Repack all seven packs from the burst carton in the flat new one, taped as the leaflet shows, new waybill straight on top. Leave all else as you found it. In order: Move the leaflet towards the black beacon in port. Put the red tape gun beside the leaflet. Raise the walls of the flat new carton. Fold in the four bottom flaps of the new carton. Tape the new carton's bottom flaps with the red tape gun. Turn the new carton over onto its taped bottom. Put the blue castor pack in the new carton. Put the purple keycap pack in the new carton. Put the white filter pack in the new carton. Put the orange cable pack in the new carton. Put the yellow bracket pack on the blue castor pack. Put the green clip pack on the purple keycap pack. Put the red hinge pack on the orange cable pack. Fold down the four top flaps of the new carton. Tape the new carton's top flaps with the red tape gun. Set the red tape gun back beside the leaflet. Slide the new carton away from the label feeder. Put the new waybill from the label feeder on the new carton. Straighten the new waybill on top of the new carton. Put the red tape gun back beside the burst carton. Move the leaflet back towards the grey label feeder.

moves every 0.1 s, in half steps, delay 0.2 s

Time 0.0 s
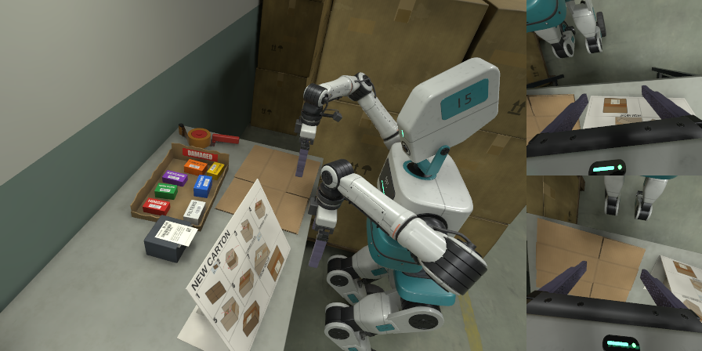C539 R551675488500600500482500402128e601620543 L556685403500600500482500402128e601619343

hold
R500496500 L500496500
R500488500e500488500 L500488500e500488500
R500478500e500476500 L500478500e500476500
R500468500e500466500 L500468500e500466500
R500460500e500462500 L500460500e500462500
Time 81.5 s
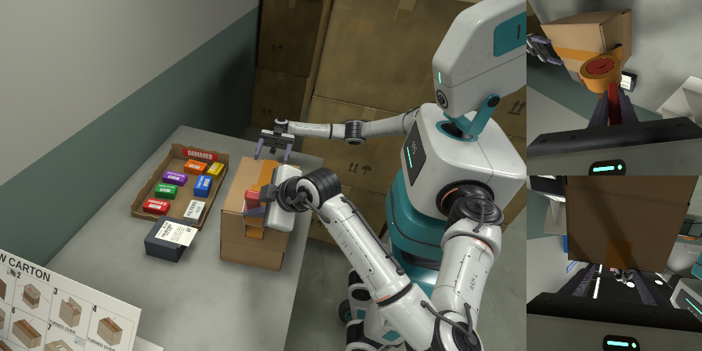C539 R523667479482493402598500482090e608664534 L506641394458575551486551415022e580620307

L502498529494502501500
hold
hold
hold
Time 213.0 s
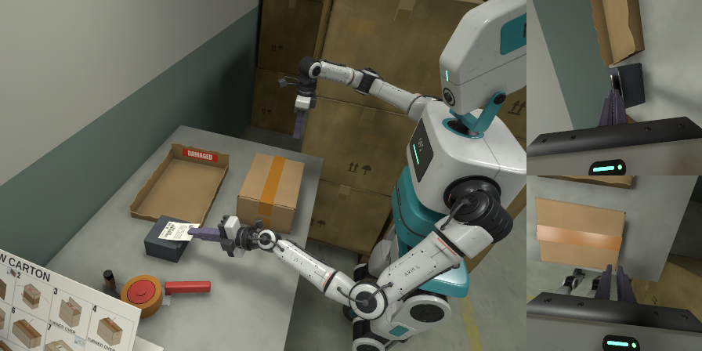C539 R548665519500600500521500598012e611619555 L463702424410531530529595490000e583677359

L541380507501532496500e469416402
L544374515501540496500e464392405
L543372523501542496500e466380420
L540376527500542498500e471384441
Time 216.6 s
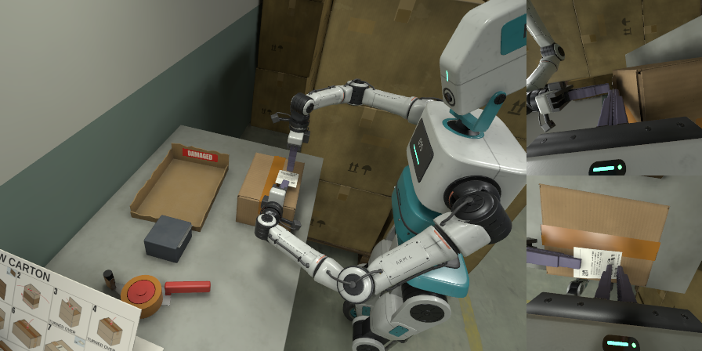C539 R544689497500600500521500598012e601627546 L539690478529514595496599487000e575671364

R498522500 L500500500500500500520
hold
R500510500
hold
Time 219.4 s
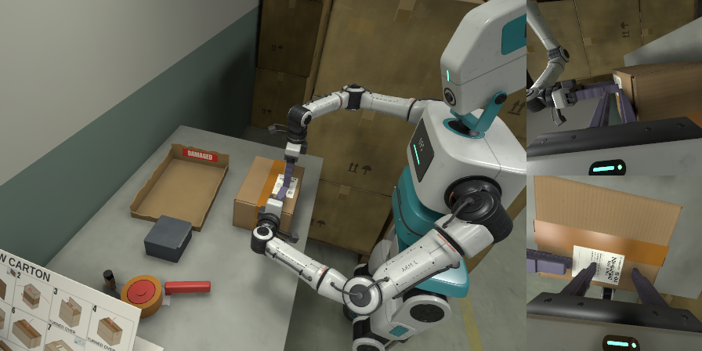C539 R542695489500600499520500598084e597630541 L537690466529513595496599487020e577670357

R499506494
hold
hold
R501454506 L504474501e495488483
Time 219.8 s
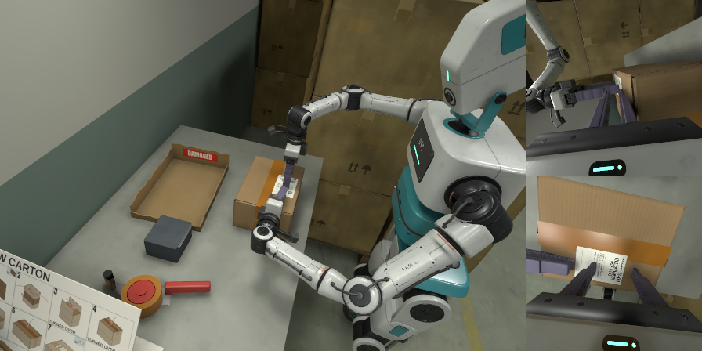C539 R542695488500600500521500598085e597630540 L537690466529513595496599487020e577670357

R505404519 L505442493
R512394554 L508430473
R519418586 L513440455
R524442607 L516448448
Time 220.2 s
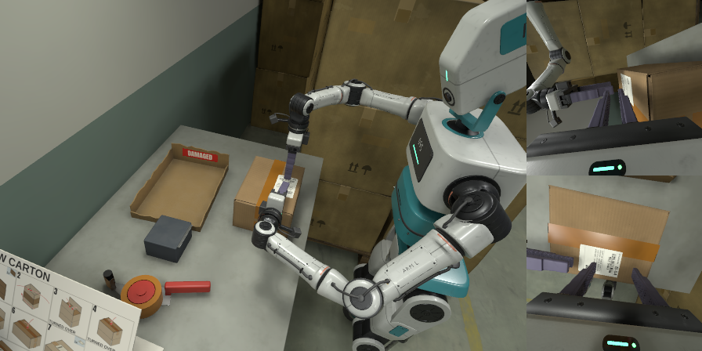C539 R543681491500600499520501598085e597625541 L538682464529514595496599487020e576668354

R526456616e560476556 L519450446
R526462619e559478550 L519452444
R525466611e554484541 L516456448
R516480567 L511474467
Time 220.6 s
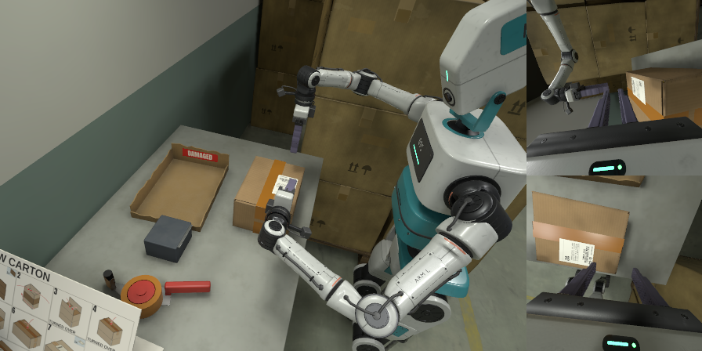C539 R548669514500600499520501598085e608619553 L541670453528514595496599487020e579664341

R504494523
hold
hold
hold
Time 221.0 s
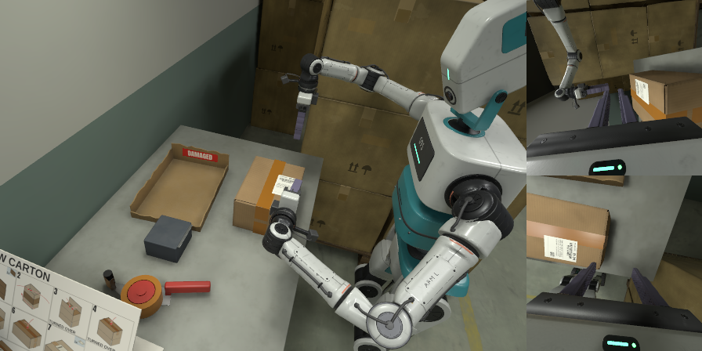C539 R550665527500600499521501598085e616617559 L543665447529514595496599487020e581660334

hold
R488512449502500500460 L475498494492492513525
R475522399502502500460 L449496488484486526500
R473526378500502500460 L438496482481484529500
R472524380500502500460e434504443 L440496484481486529500
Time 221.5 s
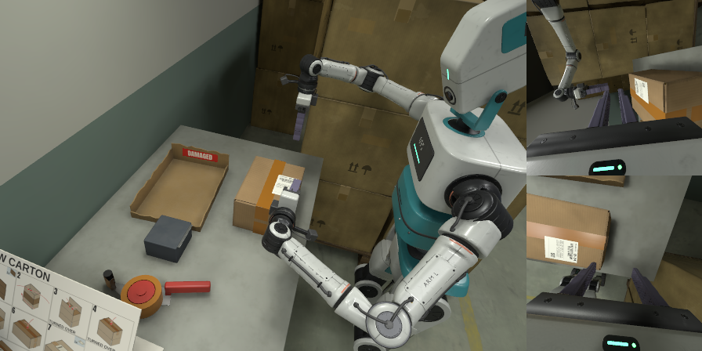C539 R549666523500600500521500598085e614617557 L541665447526517595492598484020e581659334

R474524383500502500460e437504437 L442494485479486529500
R472524382498502500467e440504432 L440494482479486529500
R474532383498502500500e445512427 L440494482479488529500
R475540389500502502500e451516425 L440496482477488529500
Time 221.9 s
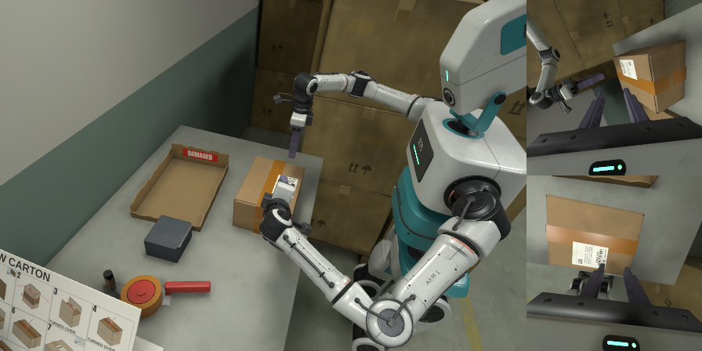C539 R543672493500600501522499597036e596619540 L526664443507537592472590466045e576651331

R481568416500502502500 L440494482475490528500
R488590447 L442494483475490528500
R494576477 L440492482475490528500
R499548496 L442494483473492528500e480466509
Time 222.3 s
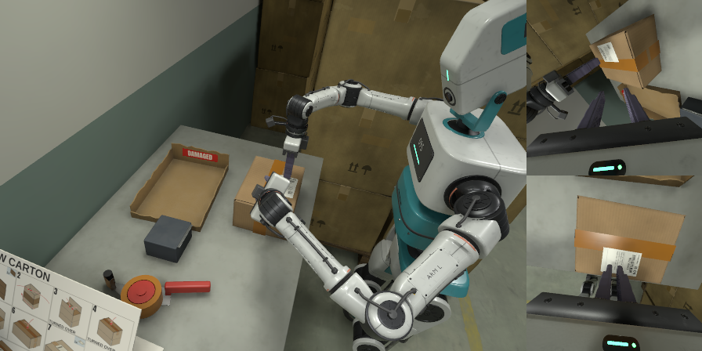C539 R539682473501600501524499597012e588623528 L515663439493551586458576451045e573645331

R500528500 L442492481472492526500e478462513
R500520502 L444492481474492524500
R500512500 L465496488484496514500
L488500496
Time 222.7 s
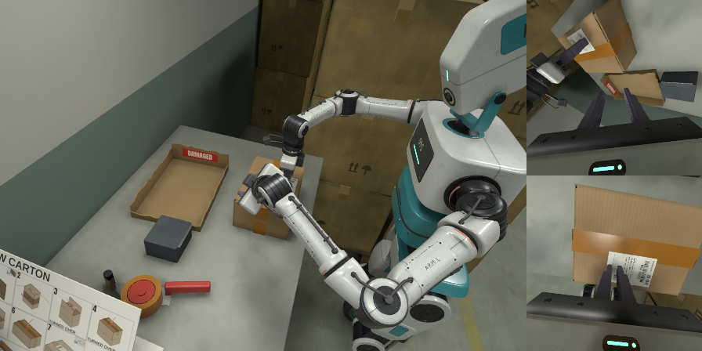C539 R538694470500600500524500597012e588629526 L502661435475564573448555434045e569638334

hold
hold
R500480502 L475498490488498510500
R499450504499500504540 L448494482475496520500
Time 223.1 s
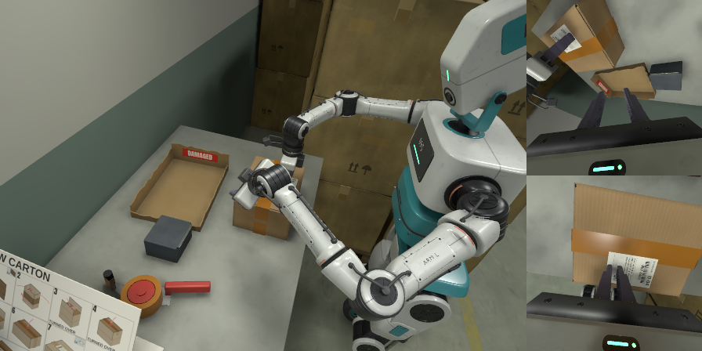C539 R538694470500600500524500597012e588629526 L498660433470568567446546430045e567636335

R493422521503498521540 L440490480470494524500
R484420536508496540540 L443490479468494523500
R464450512510496554540 L443490477466494521500
R441488475510494562529 L443488479467494519500
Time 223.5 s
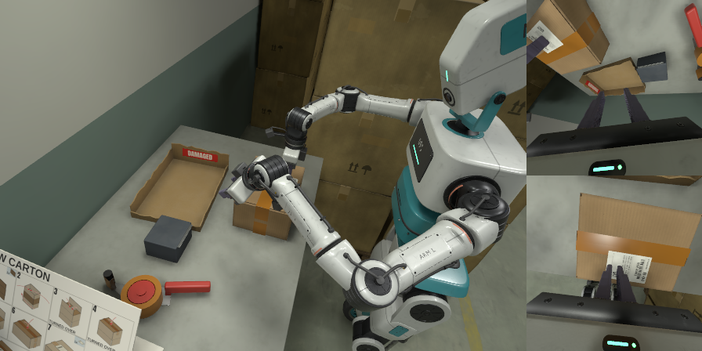C539 R537683473489599502523501597015e591623533 L487659429458574553444525421045e563630341

R434510443514494565500 L441490477467496519500
R439516424514494567500 L443490477467496519500
R445518414514494567500 L445488477467496517500
R449518411514494565500 L445488477465496515500
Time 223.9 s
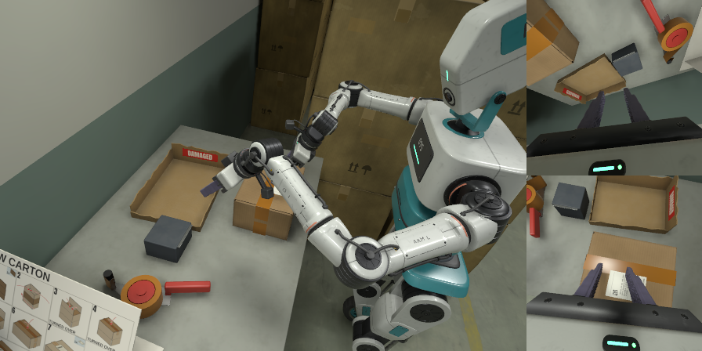C539 R527680468450586508519502598055e590624532 L476657425448578535444500417045e559626347

R452522403511496548500 L443488477463496514500
R458530396507498530500 L443488477463494514500
R461538391504498515500 L445486477464494512500
R466538395 L451486478466496511500
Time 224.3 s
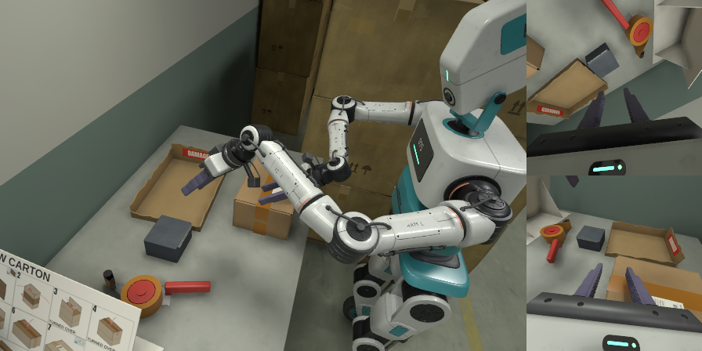C539 R515684448418556511514501599055e584633514 L464654420438578512448471419045e555620358

R480524436 L470490487479498507500
R493510479
hold
hold
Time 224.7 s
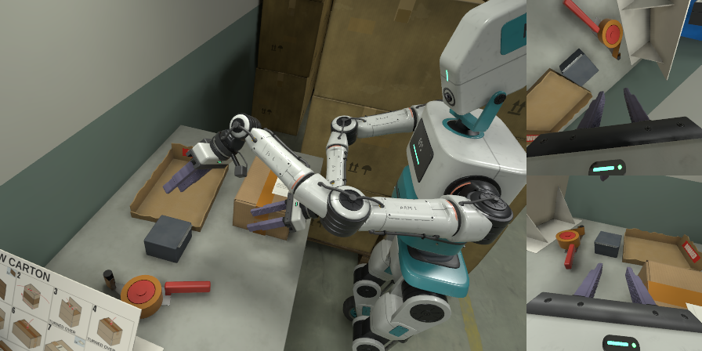C539 R509690428414550512513500599055e583639491 L454652415433574492453450427045e554616371

hold
L500502500
B501500504
B503500513
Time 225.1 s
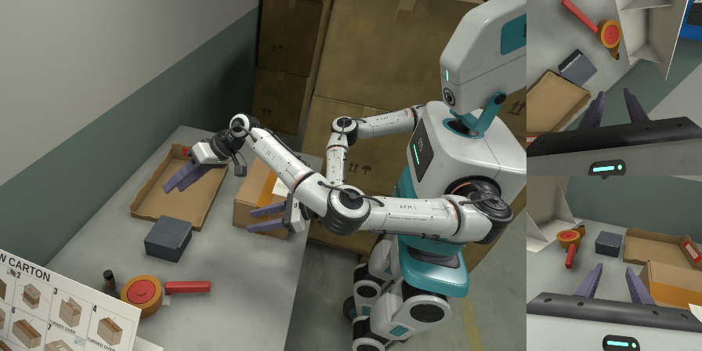C539 R509691428414550511513500599055e583639491 L454652415432573493453450427045e554616370

B505500527
R498500498 L499502496 B507500541
R499500496 B509501553
R501500496 L501500496 B510501562
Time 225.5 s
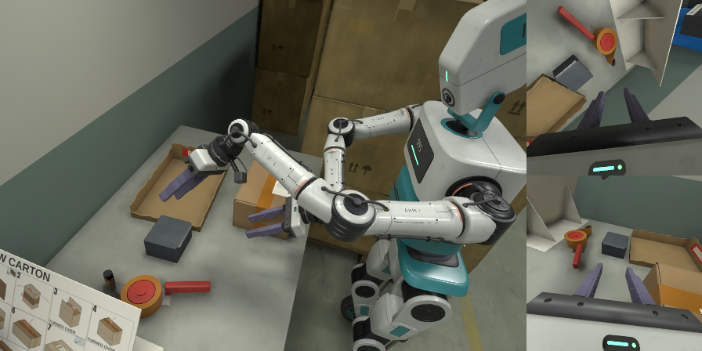C539 R507691420414550506507500600055e579639489 L453652404433573489458450425045e555616366

B511501568
L501500498500498500500 B512500572
R501500498 B512500572
B512501569
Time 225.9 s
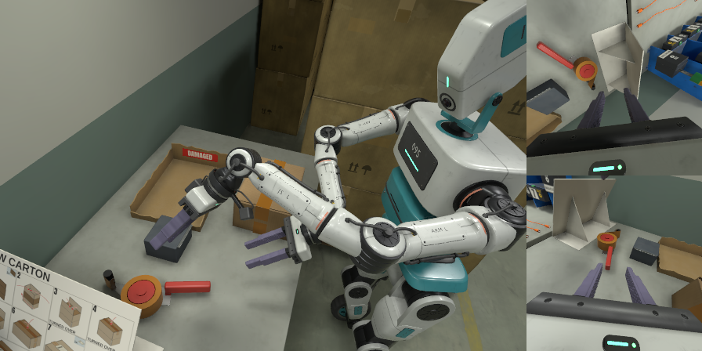C539 R509691387414550487485500599055e562639469 L460652360437573474476450417045e568616344

R500500500 B511501562
B509501554
B507500543
L500498503 B505500530
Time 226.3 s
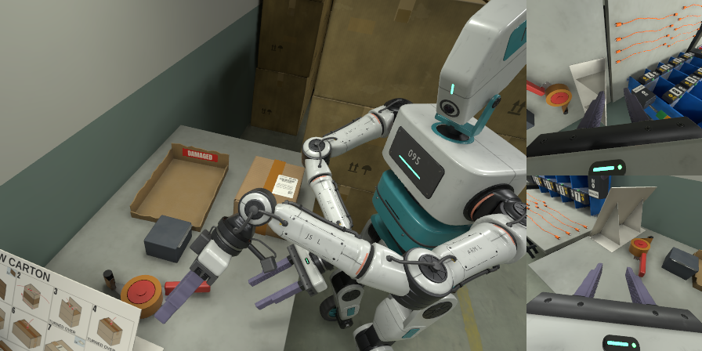C539 R515691360418550471466500594055e552639450 L472652323444573462493450414045e582616329

R499500504 L499500504 B502500516
L498500506 B504500501
B513500486
B528499472
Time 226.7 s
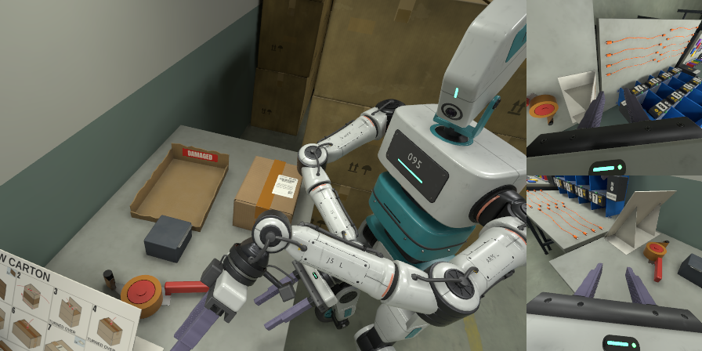C539 R518691352420550466461500592055e550639445 L478652313446573459498450413045e587616326

R492504501 L492506501500502500500 B542499459
B552498449
R496502502 L496502502 B557497444
B558497443
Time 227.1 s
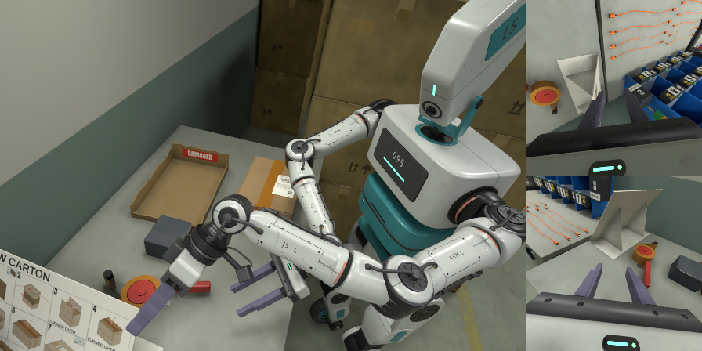C539 R498691361417550474470500595055e541639449 L453652327441573465489450414045e568616327

B555497445
B549497451
B539498461
L503496499500500500500 B526499473
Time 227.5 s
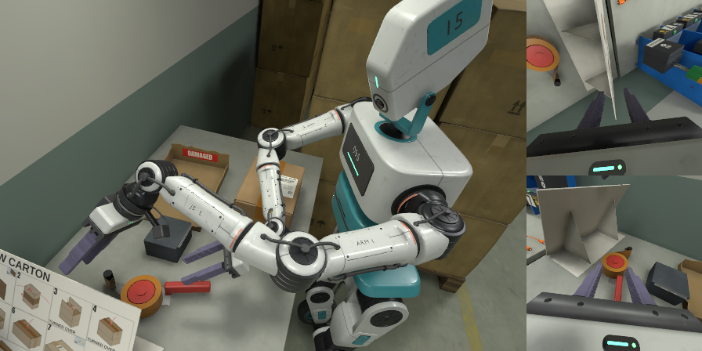C539 R463691382414550488487500599055e521639461 L414652355437573475474450417045e527616336

R505496498 B512500488
R506496496 L506496496
hold
hold
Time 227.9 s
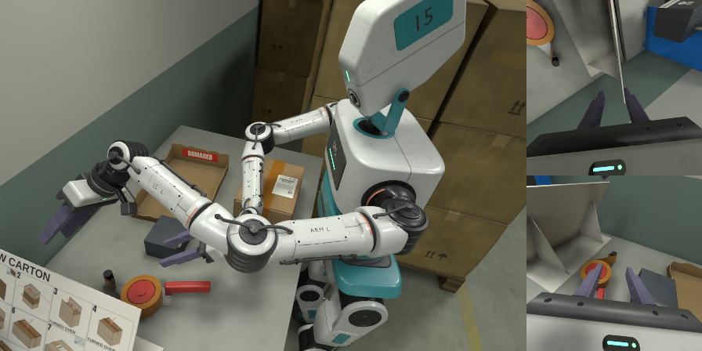C539 R451691391414550494493500600055e512639468 L400652368435573479469450419045e507616344

hold
hold
hold
hold
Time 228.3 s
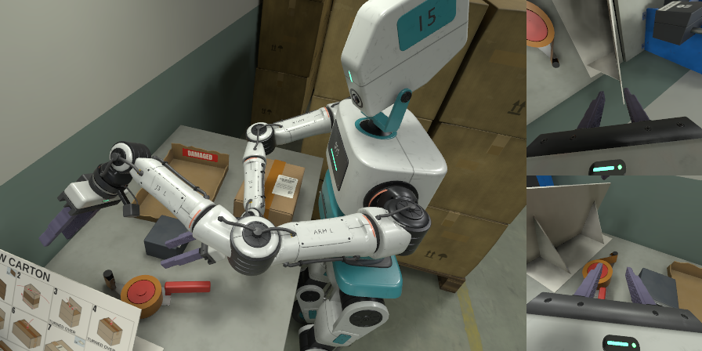C539 R452691391414550494493500600055e512639468 L400652368435573479469450419045e507616343

B500500507
B500500519
B500500525
R501500496 L501500496 B500500520
R500500500 L500500500
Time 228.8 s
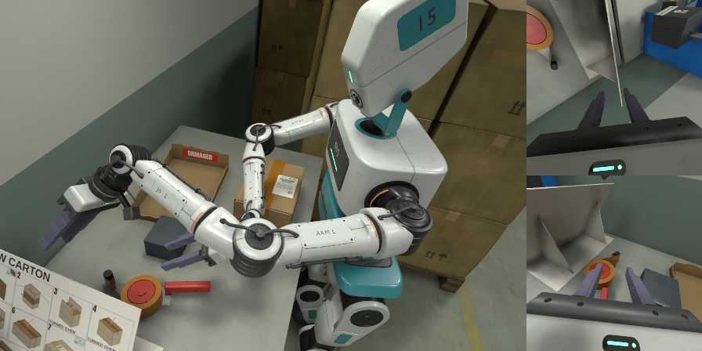C539 R453691386414550491490500599055e510639464 L403652361436573477472450418045e511616339

hold
hold
hold
hold
